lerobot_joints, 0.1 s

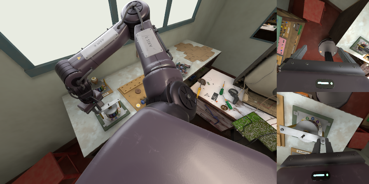R joints -57 136 52 120 -67 13 163, 413 -195 130, 0 0 -100, 2 100 0, 16. L joints 147 26 -133 95 -75 48 146, 494 180 336, 0 0 -100, 0 -100 0, 110. Torso joints 727. Base. Head -63 50. Camera 90 -69 613, 28 -57 -77, -89 -45 0
{"right_j1.pos": -57.2, "right_j2.pos": 136.3, "right_j3.pos": 52.0, "right_j4.pos": 120.4, "right_j5.pos": -66.6, "right_j6.pos": 12.8, "right_j7.pos": 162.6, "right_grip.pos": 14, "left_j1.pos": 146.6, "left_j2.pos": 25.6, "left_j3.pos": -132.6, "left_j4.pos": 94.9, "left_j5.pos": -75.0, "left_j6.pos": 47.7, "left_j7.pos": 146.4, "left_grip.pos": 100, "t1.pos": 726.7, "forward.pos": 0.0, "left.pos": 0.0, "turn_left.pos": 0.0, "pan.pos": -63.4, "tilt.pos": 50.4}

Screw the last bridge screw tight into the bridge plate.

{"right_j1.pos": -56.2, "right_j2.pos": 137.1, "right_j3.pos": 50.5, "right_j4.pos": 120.4, "right_j5.pos": -65.3, "right_j6.pos": 13.3, "right_j7.pos": 151.0, "right_grip.pos": 21, "left_j1.pos": 146.5, "left_j2.pos": 25.5, "left_j3.pos": -132.7, "left_j4.pos": 94.9, "left_j5.pos": -75.0, "left_j6.pos": 47.7, "left_j7.pos": 146.3, "left_grip.pos": 100, "t1.pos": 726.6, "forward.pos": 0.0, "left.pos": 0.1, "turn_left.pos": 0.0, "pan.pos": -63.3, "tilt.pos": 50.4}
